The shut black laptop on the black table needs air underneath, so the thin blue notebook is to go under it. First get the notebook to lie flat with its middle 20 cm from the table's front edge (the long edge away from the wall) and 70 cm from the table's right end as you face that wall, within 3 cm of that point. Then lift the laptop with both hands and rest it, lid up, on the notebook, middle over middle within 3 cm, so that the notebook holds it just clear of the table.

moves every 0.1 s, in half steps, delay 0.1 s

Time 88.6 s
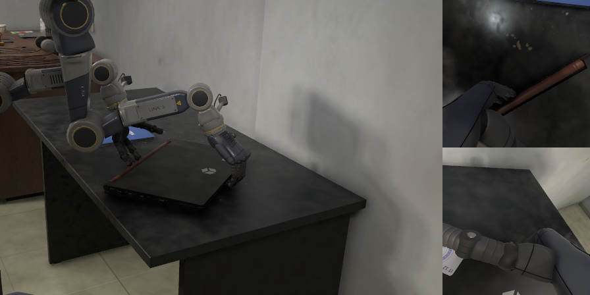C521 R510642573488598517591518461038t620504550i520558625m504557625r489556622l473570609e417612567 L455631593584551479549414486096t515512623i521393624m504392625r488392621l472396602e351598597

R476498512i499491497 L512494489m500503501
R473498514i499490497 L515494487i500503501r500503501
R470500516m501497499l502498500 L517494486m499506502
R468502517m501494498l502494499 L520494484i499505502m499507503r499506502
R465504520m501491496l503491499 L522494482i499507502m498509503
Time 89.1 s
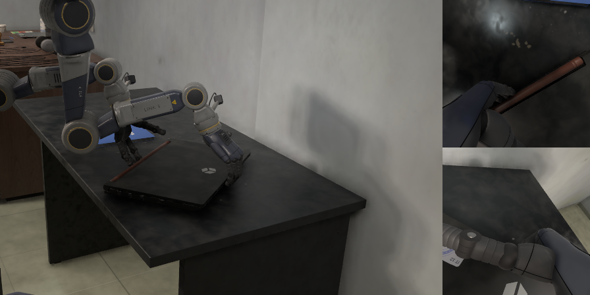C521 R507642574489598517591516462045t620504550i520567627m504561627r488563623l473575609e414612565 L456631592582554479552416485096t515512623i522390622m505388623r488389620l472396602e354596596

R467504518501502504500m500487494l503488499 Li499508503m498510504r499508503
Rm500485493 L520494484i498510504m498512504r499510503
R499496498499500498500 L497498500499500498500i498511504m497513505r499511504
Li498513504m497515505r499512504
R493494500499502498500 Lm498513503r499510503
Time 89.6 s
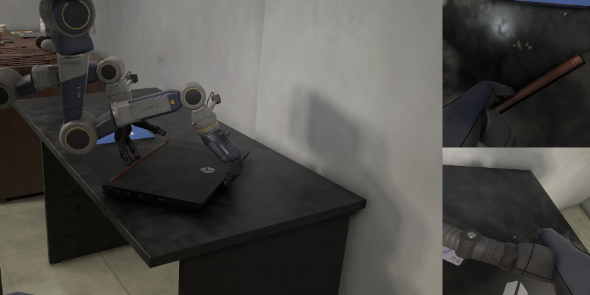C521 R507642574489598517591516463039t620504550i520561626m504555625r488557622l474569609e414612565 L455632593578559480556419483096t515512623i521394624m504392625r487393622l472396602e355595597

Rl503494499 Li500507502
R491492504 Lr500506501
R489492505 L511488492i500505502
R486494507 L511488492496500488500i500504501r501505501
R482494510 L513488491497500485500m500508501r501504501
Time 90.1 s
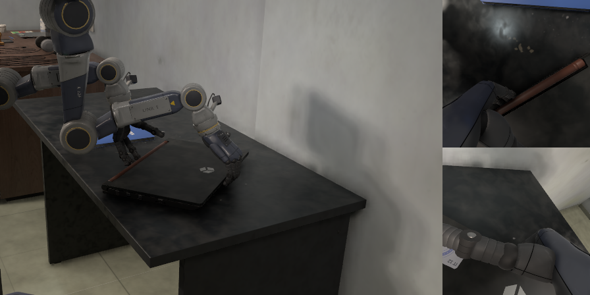C521 R507642574490598517591516462038t620504550i520560626m504554625r488557622l474569609e413612565 L455632593579558480556419483096t515512623i520396625m503394626r487395622l472396602e354595597

R479496512500502503500 L513488491495500486500i500504501r501504501
R478498513 L515488490494500485500
R476498514 L516490489496498483500
R474500515 L518490487496498483500r500506501
R473502517500502503500 L521490488495500482500m499511503
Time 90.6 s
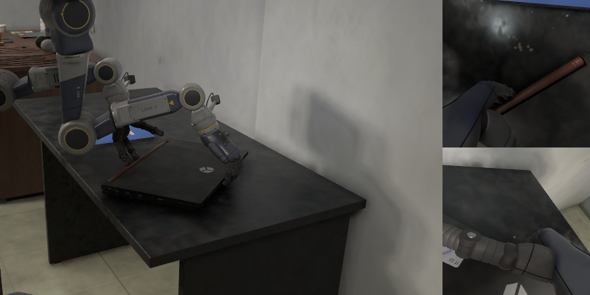C521 R506642574490598517591516462041t620504550i520563627m504557625r488559622l474571609e413612564 L455631593581556479553417484096t515512623i521393623m504392624r488392621l472396602e353596596

R473502517
Li500508503m499513504r500508502
Li500509503
Li500510503m499514504r500509503
Lm499515504
R476500514 L522486487i500510503r500509503
R474492515 L522476487i500510503m499515504r500509503
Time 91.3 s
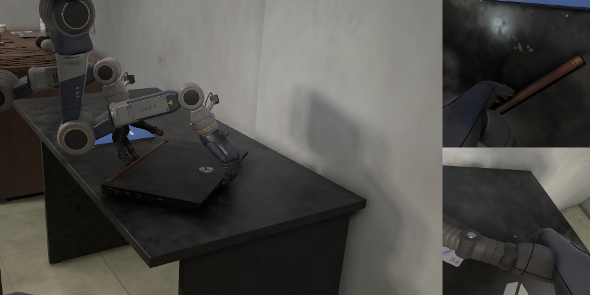C521 R506642575490598517591516462042t620504550i520565627m504557625r488560623l474572609e412612564 L454631593581555479553417484096t515512623i521393623m504391624r487392621l472396602e353597597

R476484514 L524464486i500511503m499516504r500510503
R478478513 L526454485m499518504
R478474510 L527446483i499515504m499521504r500514503
R480474506 L529442485i499518506m499524505r500516504
R480476506 L530442484i499521506m499526504r500517504
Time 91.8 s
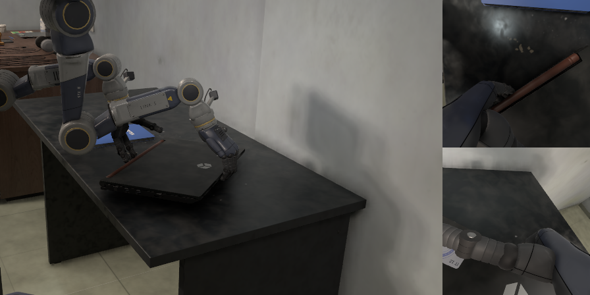C521 R505638576490598517591516462042t620504550i520564627m504557625r488560622l474572609e413612565 L454628593580556479554417484096t515512623i521387621m504385624r487387620l472396602e353596597

R481476508 L531442486m499528504r500519504
R481480511 L531448486m499530504r500520505
Li499521506m500531504r500521504
R480494509 Lm500531503r500521504
Lm500533503r500522504
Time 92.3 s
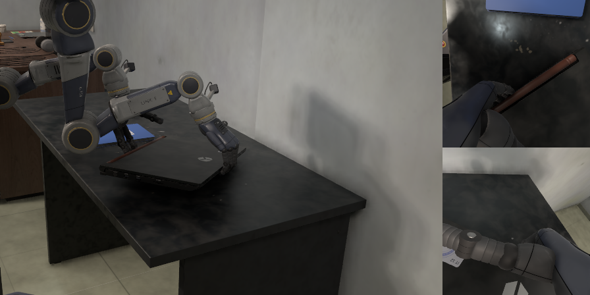C521 R505635576489598517591517462042t620504550i520566627m504557625r488560622l474571609e414612566 L454623593580557479554418483096t515512623i521388622m504387624r487389620l472396602e355595597

Lm500533503
Lm500534502r501522504
L532468483m500534502r501522505
Lm500535502
hold
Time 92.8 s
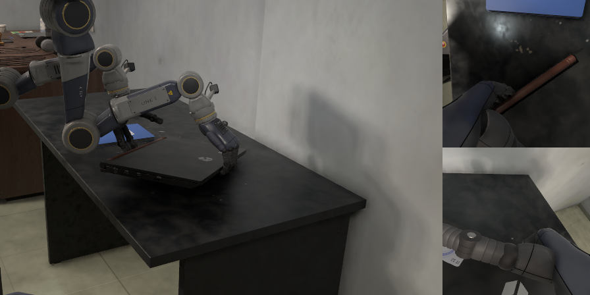C521 R505635576489598517591517462043t620504550i520566627m504558625r488560622l474571609e415612566 L454623593580557479554418483096t515512623i521390622m504390624r488392621l472396602e355595597

Lr500522504
Lm500534501
hold
hold
Lm500534501
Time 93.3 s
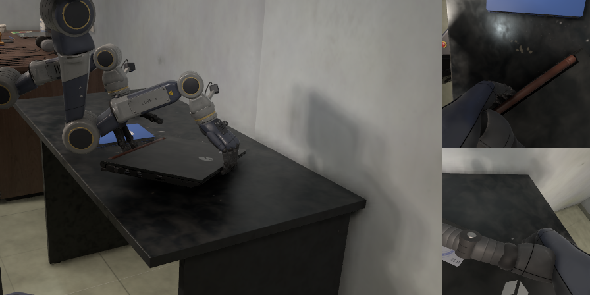C521 R505635576489598517591517462043t620504550i520567627m504558625r488560622l474571609e415612566 L454623593579557479555418483096t515512623i521391623m504391624r488393621l472396602e355595597

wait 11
Lm500535500
hold
hold
hold
hold
Lr499521504
hold
hold
Lm500533501r500520504
hold
hold
hold
hold
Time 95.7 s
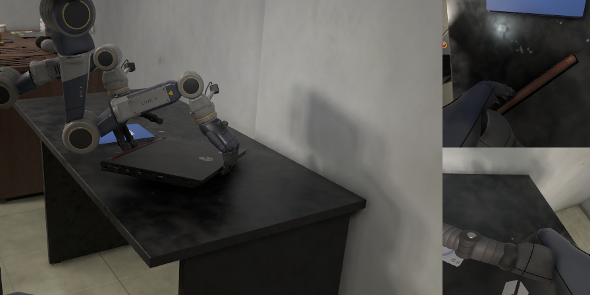C521 R505635576489598518591517462043t620504550i520567627m504558625r488560622l474571609e415612566 L454623593579557479555418483096t515512623i521392623m503392624r487394622l472396602e355595597

hold
Lr500520503
hold
Lr500519503
Lm501533501
hold
Lr501519503
R478494510 L532468483
R474492515503502500500 L530466484497498478500r500518503
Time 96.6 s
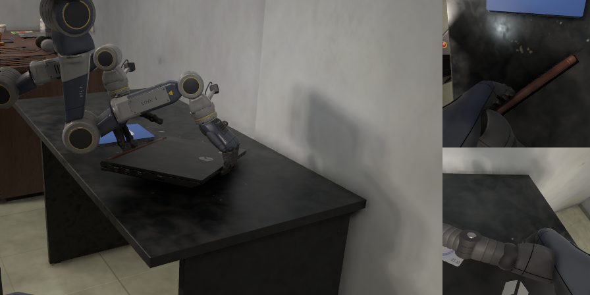C521 R505635576489598518591517462043t620504550i520567627m504558625r488560622l474571609e415612566 L454623593579557479555418483096t515512623i521392623m504392624r488394622l472396602e355595597

R471492518506502498500 L530466487500498476500m500532501
R467490518508502497500 L528464488503498473500
R466490521508502497500 L527464486504498475500
R469492522509502499500 L529464485504500475500r500518504
R469494519 L530464484502500474500
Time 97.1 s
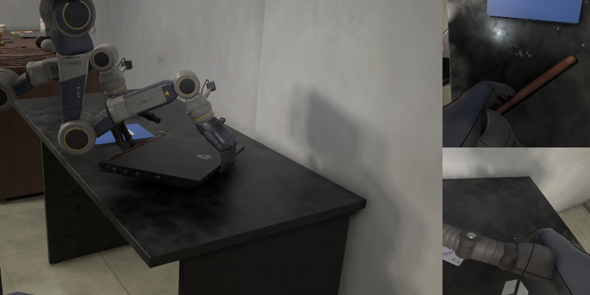C521 R503634578491597524592517464044t620504550i520568627m503558625r488560622l474571609e412613564 L452622594580557482554418478096t515512623i521391623m504391624r488393621l472396602e353596597

R473494514503504500500 L535466483
Lm500533502
hold
R476496514498502501500
hold
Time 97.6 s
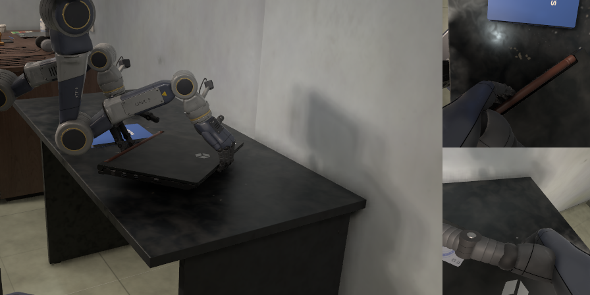C521 R502634578492596527591518464044t620504550i520568627m503558626r488560622l474571609e411613563 L451622595580557484553419476096t515512623i521391623m504390624r488392621l472396602e353596597

Lm500534501
hold
hold
Lr500520503
Lm501535501
hold
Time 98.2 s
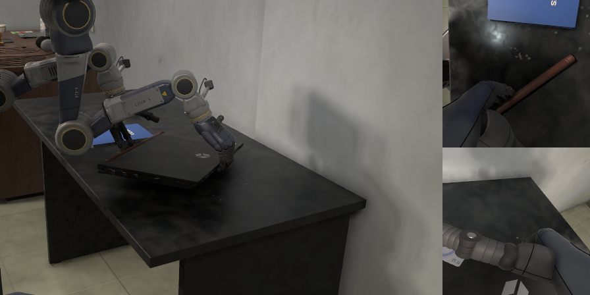C521 R502634579492596526592517464044t620504550i520568627m503558626r488560622l474571609e411613563 L451622595580557484553419476096t515512623i521391623m504390624r487393621l472396602e353596597

hold
Lm500535500
Lr500520504
hold
hold
Lm501535500
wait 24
R470496523 L527466496
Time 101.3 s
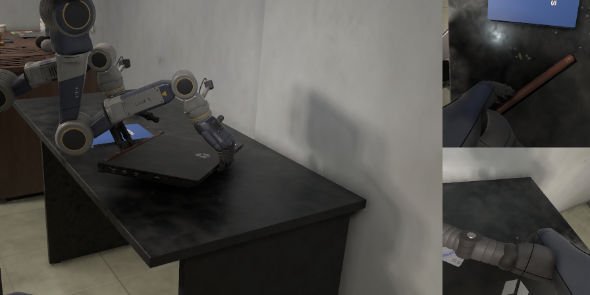C521 R502634579492596526592517464044t620504550i520568627m503558626r488560622l474571609e411613563 L451622595580557484553419476096t515512623i521391623m504391624r487393621l472396602e353597597

R460496537500500500500 L517466510496498476500
R453494552 L507468524r500520504
R449494560500500500500 L501468529496498476500
R445492568500498500500 L497468534497496475500
R443494569501498502500 L495470535498496477500r500519504
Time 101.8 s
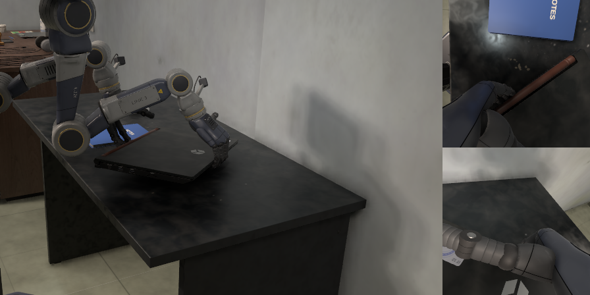C521 R497634588492596527592517465044t620504550i520568627m503558625r488560622l474571609e408613560 L445621604581556485552418477096t515512623i521392623m504392624r487394622l472396602e347600599

R443492572501498502500 L495470538498496480500
R441492570500496500500 L495470538498496480500
R441492570 L495472538
R441492570500498500500 L492472537500496478500r500518504
R440492571500496500500 L492472537500496478500
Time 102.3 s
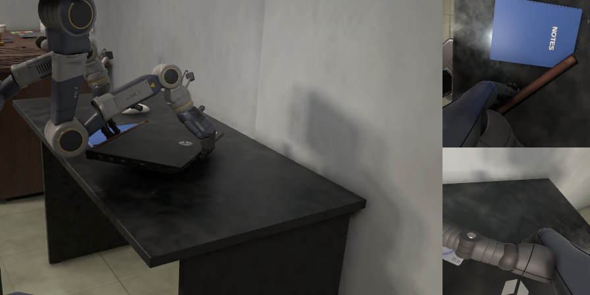C521 R488633603491596527593518468044t620504550i520568627m503558625r488560622l474570609e407613558 L435620618582556488552418478096t515512623i521392623m504392624r487394622l472396602e340603602

R439490569 L489474537500496478500
R438492568503496500500 L489476537498496480500
R436492569 L488476535499496481500
R435492567500496500500 L487476534501496480500r500517503
R435490567500496500500 L487476534
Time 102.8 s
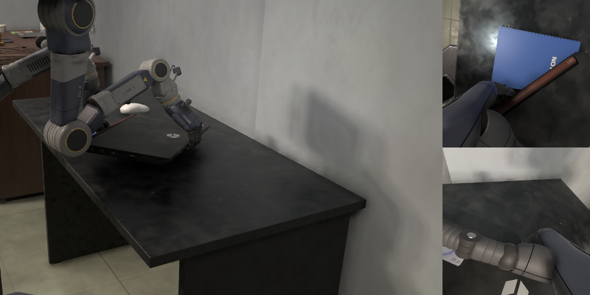C521 R477633619490595528594518472043t620504550i520568627m503558625r488560622l474570609e409613559 L424620631583555492552417480096t515512623i521393623m504393625r488394622l472396602e333606602

R434492566502496499500 L487476534502498482500m500533500
R431492565502496499500 L485478535502496482500r500516503
R430492564500496500500 L483480531
R430490564500496500500 L483480531501498480500m501532500r500515502
R429490562502496499500 L483478531502498482500r500514502
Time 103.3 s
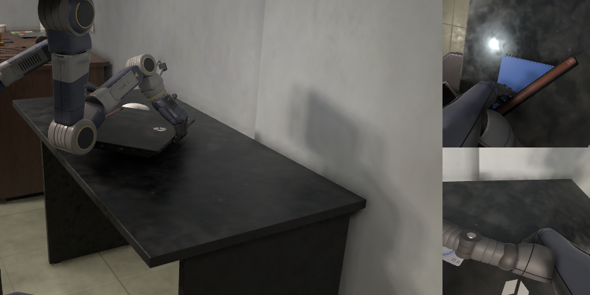C521 R466634633489595528595518475043t620504550i520567627m504557625r488559622l474570609e411613563 L412620643584554495552417481096t515512623i521393624m504393625r488395622l472396602e327608602

R426490561502496499500 L483480531502498482500
R427490560502496499500 L485480530502498482500
R427490560502496499500 L483482529500498483500r500513503
R428490557502496499500 L487482526500498483500r500512503
R433490554502496499500 L492482523503498483500
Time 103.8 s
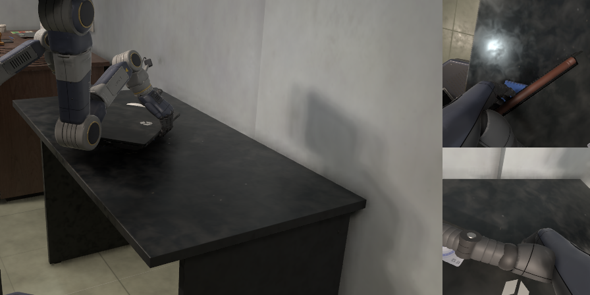C521 R454634647489595529596518478043t620504550i520567627m504557625r488559622l474570609e413612569 L400620655584554499553417482096t515512623i521393624m504393625r488395622l472396602e323609602

R440490544502496499500 L503484515
R507496485500502500500 L506498488500502500500m500531501r499512503
R518496473500502500500 Lr499511503
L520490484500500493500i499513503r499508501
R489482505 Li500509502m501522499r500504500
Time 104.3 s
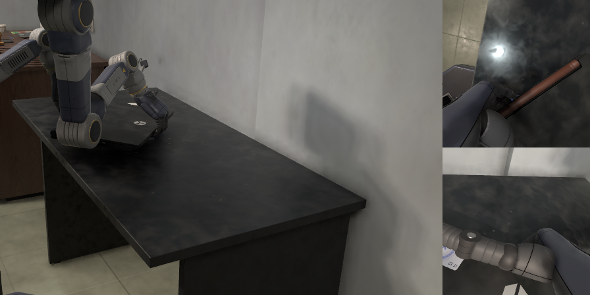C521 R453636648488595529596519479038t620504550i520561626m504553624r489554621l474565609e413612568 L396622657582557500556419482096t515512623i521402626m503401627r487402624l472396602e323609602

Lm501520499r501502500
Li500507502m501519499r501500500
Li499506501m501517499r501498500
Li499506501m501516499r500497499
Li499506501m501516499r500496499
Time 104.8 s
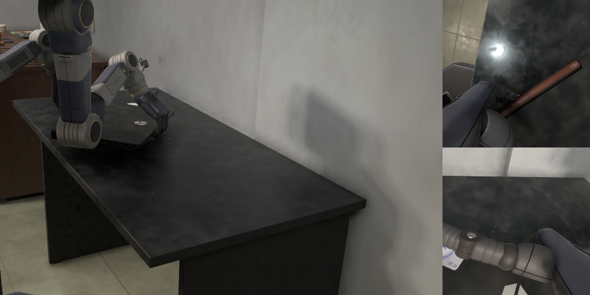C521 R453636648488595529596519478038t620504550i520561626m504553624r489554621l474565609e413612568 L396622657583556501555418483096t515512623i521401626m504399627r488400623l472396602e323609602

Li500504501m501515499r500496499
Li500503500m501514499r500496499
Li500501500r500497499
Li500491498m500495500r500498499
Li501487497m499484500
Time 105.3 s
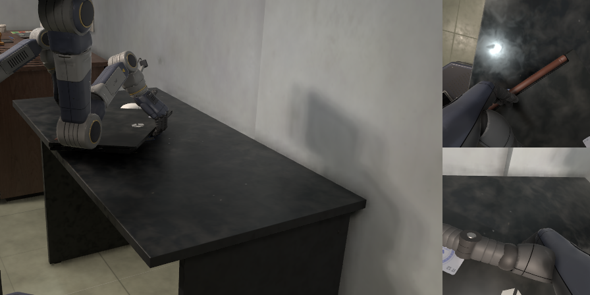C521 R452636648488595529596519479035t620504550i520556625m504553624r489553621l474563608e413612568 L398620657584554500553417482087t515512623i520407628m505412626r487394622l472396602e323609603

Rr500497498 Lm499484500r500499500
Lm499490499
Li500498499m500496499
hold
hold
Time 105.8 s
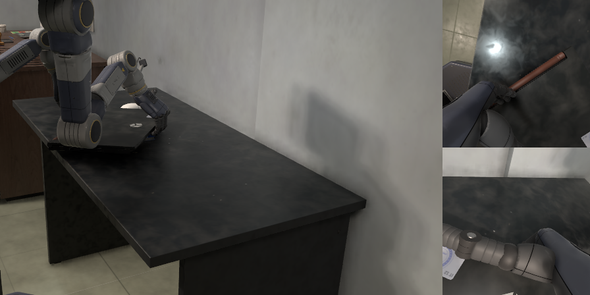C521 R452635649489595529596518479035t620504550i520556625m504552624r488553620l474563608e413612569 L398620657584554500553417483096t515512623i521395624m504394625r487393622l472396602e323609602

hold
hold
Ri500496499
hold
hold
hold
hold
hold
hold
hold
Rr500497499
Rm501493495
hold
hold
hold
hold
hold
hold
Rr501497498
hold
hold
hold
Ri500497499
hold
hold
hold
Rm500493495
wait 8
Rr500496498
hold
hold
Ri500498499
Rm501492495
hold
hold
hold
hold
hold
hold
hold
R499498498 L493494497
R500506497 L490492500
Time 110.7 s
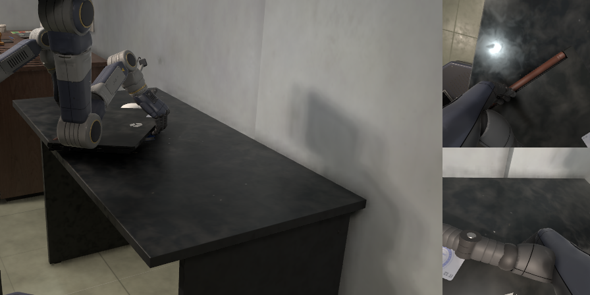C521 R452635649489595530596518479035t620504550i520556625m504552623r489552620l474562608e413612569 L398620657584554500553417483096t515512623i521395624m504394625r487393622l472396602e323609602

R499508496 L488492501
R499508496 L487492499
R500508497 L487492499
R502506496 L487492499
R514500495 L486488498
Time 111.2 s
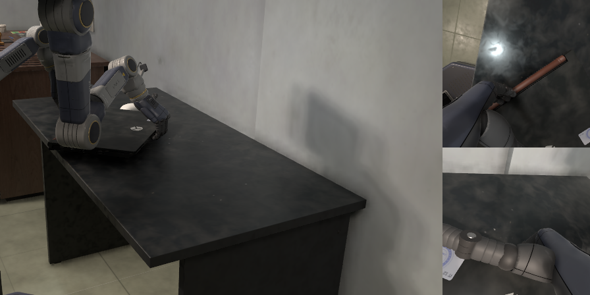C521 R453639649489595530596518479034t620504550i520555625m504551623r489551620l474562608e413612567 L395618657584554500553417483096t515512623i521395624m504394625r487393622l472396602e323609603

R524498493i500496498r500499500 L484484494
R529498492i500496499m500498499r500501501 L482478491
R530498491 L479474490
R530490491r500501500 L476470490
R530476491m500501500 L473468489
